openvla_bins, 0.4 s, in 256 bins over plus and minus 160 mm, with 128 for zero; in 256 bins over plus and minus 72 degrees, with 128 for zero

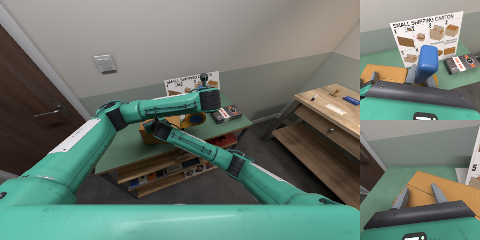R -182 4 719, -51 -22 83, 82 -43 38, 60. L 81 -99 620, -11 -15 98, 98 12 12, 22. Base. Head 0 48. Camera 690, 0 -67 -75

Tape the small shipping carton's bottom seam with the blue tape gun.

128 128 128 128 128 128 140 124 123 123 128 128 128 0 128 128 128 128 128
